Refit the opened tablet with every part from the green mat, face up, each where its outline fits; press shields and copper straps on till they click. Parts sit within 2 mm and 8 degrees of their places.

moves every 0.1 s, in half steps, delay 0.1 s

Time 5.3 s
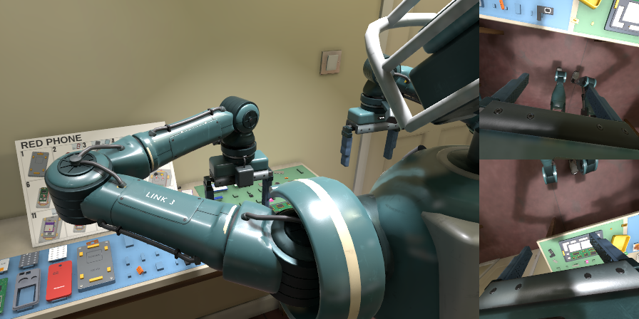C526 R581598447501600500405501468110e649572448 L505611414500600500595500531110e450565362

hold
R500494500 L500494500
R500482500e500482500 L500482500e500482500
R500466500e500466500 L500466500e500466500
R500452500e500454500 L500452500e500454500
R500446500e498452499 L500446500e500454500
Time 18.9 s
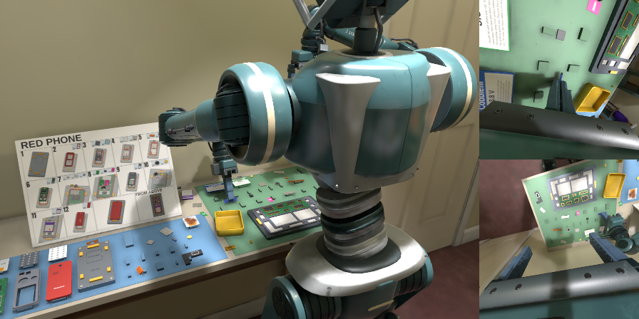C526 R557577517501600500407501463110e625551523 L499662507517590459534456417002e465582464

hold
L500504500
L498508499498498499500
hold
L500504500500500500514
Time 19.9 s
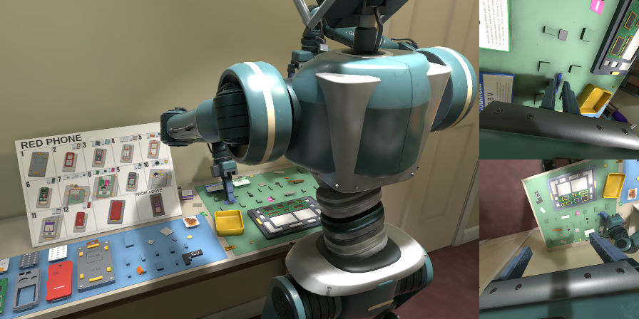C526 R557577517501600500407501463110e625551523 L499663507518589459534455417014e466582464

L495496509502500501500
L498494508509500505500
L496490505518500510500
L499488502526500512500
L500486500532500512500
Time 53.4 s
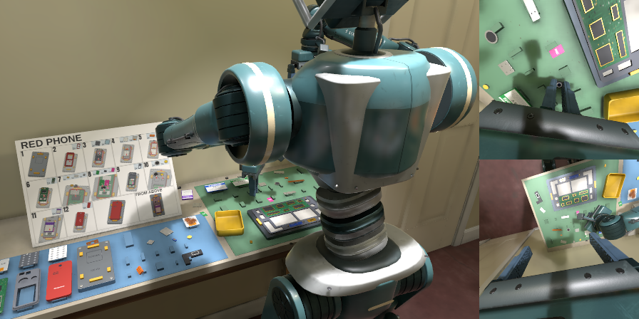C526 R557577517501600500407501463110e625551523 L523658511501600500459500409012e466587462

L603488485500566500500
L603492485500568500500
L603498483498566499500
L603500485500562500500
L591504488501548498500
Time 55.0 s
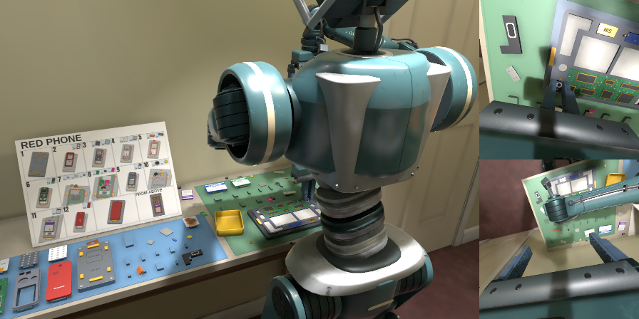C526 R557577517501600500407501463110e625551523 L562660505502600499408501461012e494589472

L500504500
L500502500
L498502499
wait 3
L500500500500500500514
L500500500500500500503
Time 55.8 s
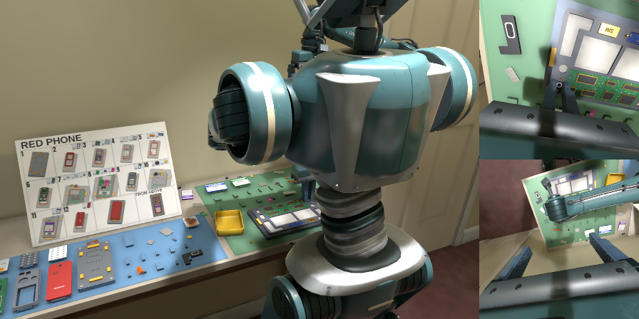C526 R557577517501600500407501463110e625551523 L562661504502600499408501461012e494589472

R502506501500512500460e507490498 L500492500
R504516499500536500460e523472494 L494478498
R507528498500556500460e535454490 L481468492500494500500
R511536499499568502460e533466489 L456466480500482500500
R513542500499572502460e528490492 L428472470500470500510
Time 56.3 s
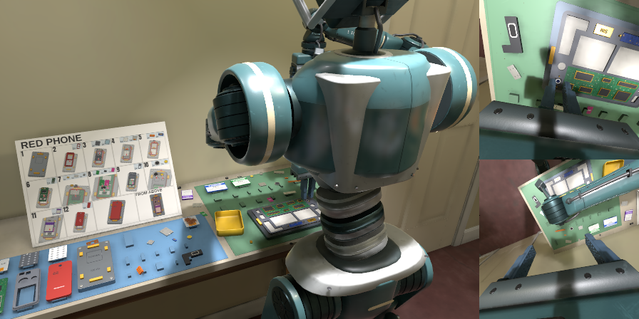C526 R558582517501600500400501491086e631545522 L560656503502600499409501458015e488587472

R515548500499574502460 L410478464500464500500
R517554499500574500467 L403484460500462500500
R517556499500574500500 L402486458498460501500e405488454
R517554499500574500500 L402488458498460501500
R517552499499574502500 L401488460499460502500
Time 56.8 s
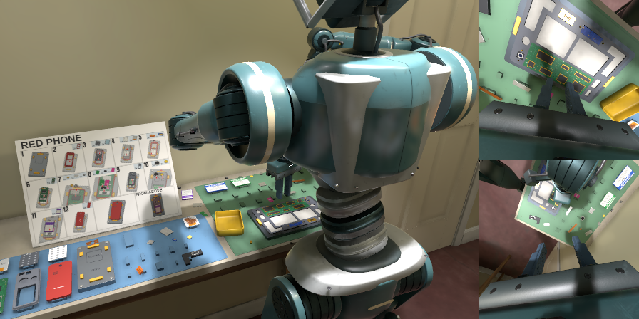C526 R562595517500600500416500554041e637549520 L536651495501600500428501431025e463584461

R517552499499574502500 L401490460500460500500
R515554498500574500500 L401490460500460500500
R515554498500574500500 L405492461498460499500
R517554499500574500500 L415492464498460501500
R519554499500576500500e521520492 L428494470498466501500
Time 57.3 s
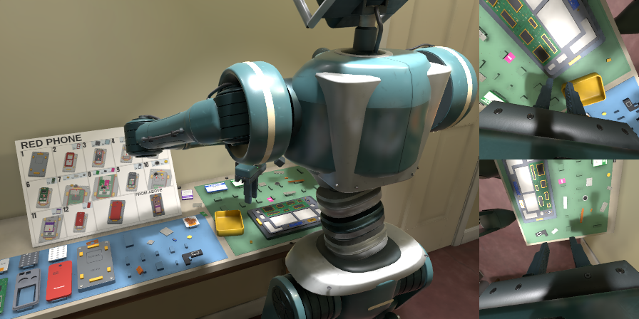C526 R566609516500600500468500595039e642556518 L510649485501600501458501409025e444581442

R517554499500576500500e517520493 L444496477499476502500
R517552499500574500500e515520492 L463496485500486500500
R517552499500574500500e515522492 L483498495
R517554499499574502500
R517554499500574500500
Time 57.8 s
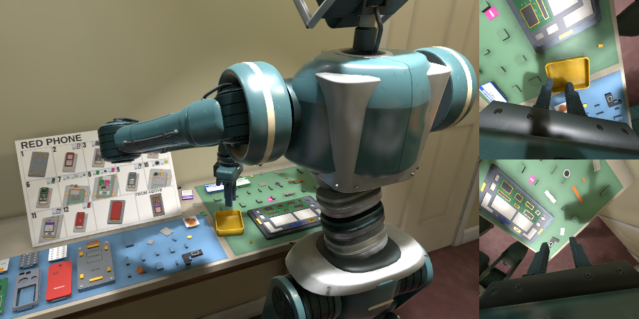C526 R571623516500600500535500594039e646561516 L499648481501600500472501404025e439579435

R517554499500574500500
R515554498500574500500
R517554499500574500500
R517554499500574500500
R517554499500574500500e509520490
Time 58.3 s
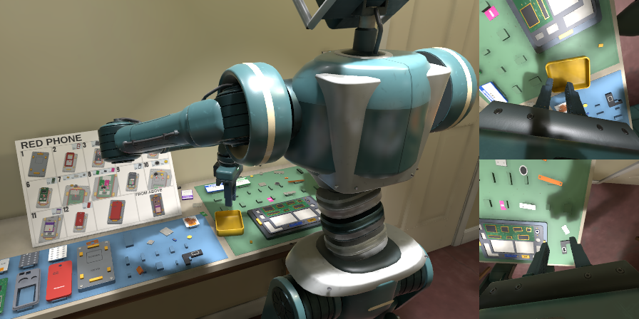C526 R575637515500600500585500552039e649569513 L499648481501600500472500404025e439579435

R517554499500574500500
R515552500500574500500
R515554498500574500500
R513550500500574500500
R511546499500574500500
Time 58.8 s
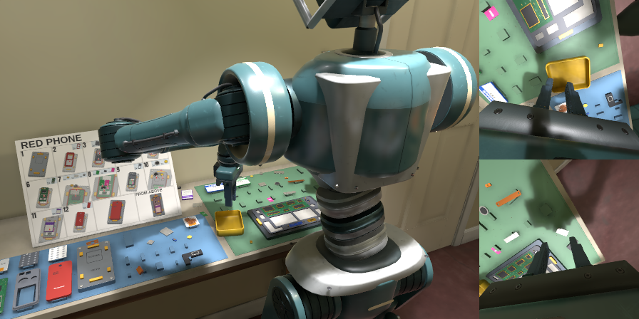C526 R579651515501600500599499488039e650576510 L499648481501600500472500404025e439579435

R507538498500566500500
R505532497500550500500
R502520501502530501500
R502510501
R502502501500502500500
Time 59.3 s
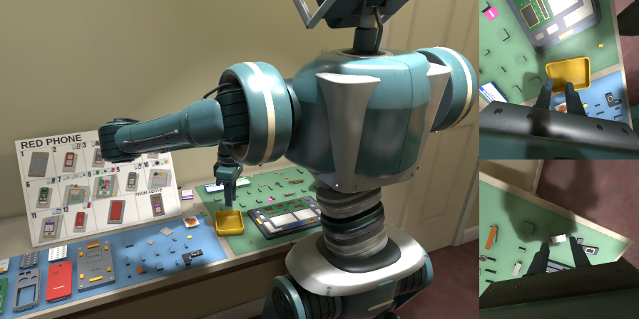C526 R581659515501600500584499446039e651580508 L499648481501600500472500404025e439579435

hold
hold
R498514499e495502503
R499528498e493506502
R499530498499500502500
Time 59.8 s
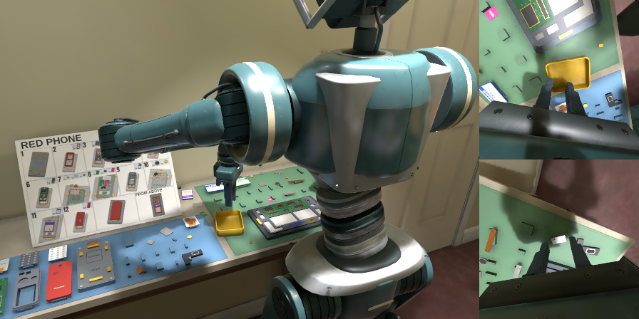C526 R581661515501600500584499446039e650581509 L499648481501600500472500404025e439579435

R501522498
R500514500
hold
hold
R500500500500500500461
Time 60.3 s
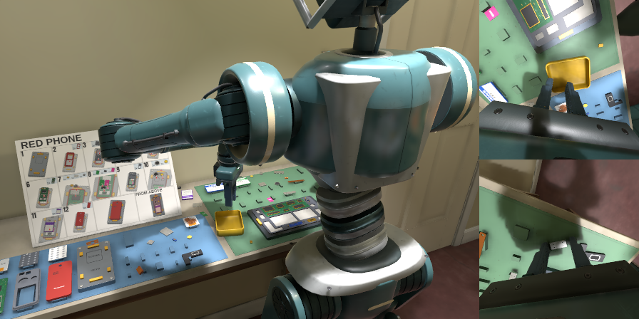C526 R581665514500600499584499446039e649582508 L499648481501600500472500404025e439579435

hold
hold
hold
hold
hold
R498486499
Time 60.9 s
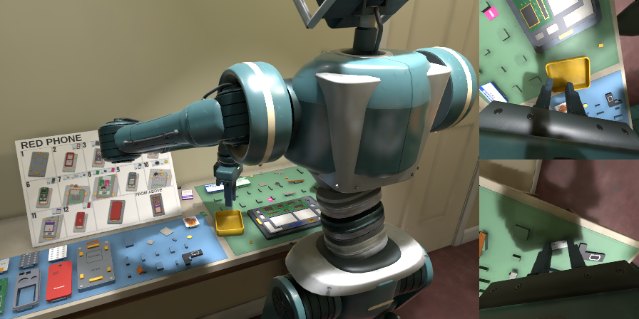C526 R581665514500600499584499446029e649582508 L499648481501600500472500404025e439579435

R493474496500496500500
R471468487500482500500
R447472475500466500500
R426478467500448500500
R417484462501438498500e419508532
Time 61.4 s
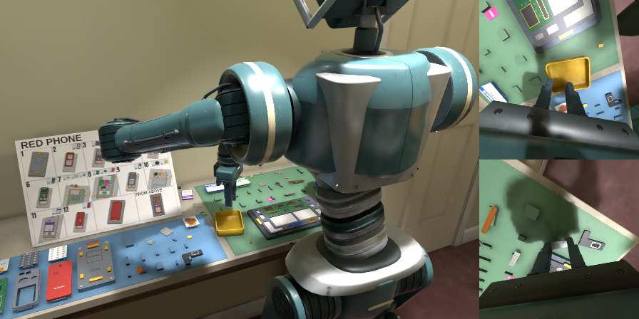C526 R571659510500600499594500466029e642582512 L499648481501600500472500404025e439579435

R414490461500434500500e410508529
R414496461500434500500e409508523
R421502465500434500500e414508516
R432508469500436500500
R454514480499452502500
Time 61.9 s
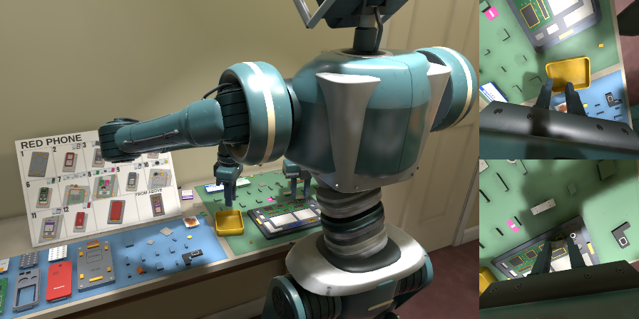C526 R550658501501600500597499525029e620584518 L499648481500600500472500404025e439579435

R474518488499468502500
hold
R498504499500496500500
hold
hold
R498504499
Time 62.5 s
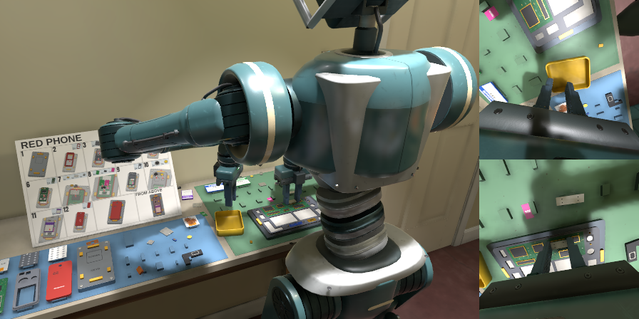C526 R547661500501600500592500539029e616585518 L499648481501600500472500404025e439579435

R498506499
R499508498
R501508498
hold
R501506498
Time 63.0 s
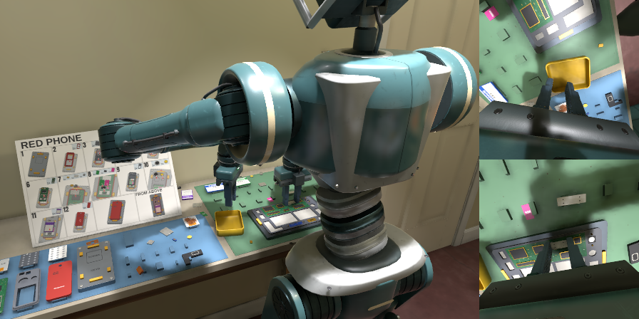C526 R546662500500600500592500539029e616586517 L499648481501600500472500404025e439579435

hold
hold
R502502499500498500500
R502498499
hold
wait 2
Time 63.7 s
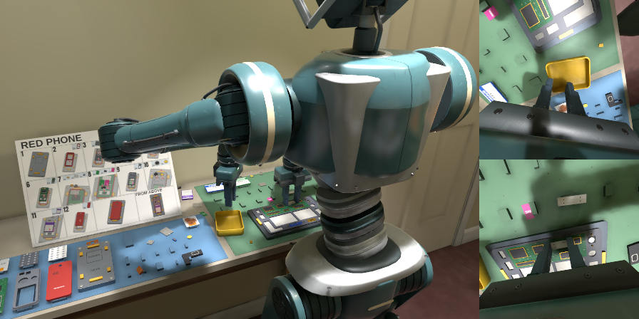C526 R546662500500600500592500540029e616585518 L499648481501600500472500404025e439579435

R501504498
R501506498
R501508498
hold
R502508499
hold
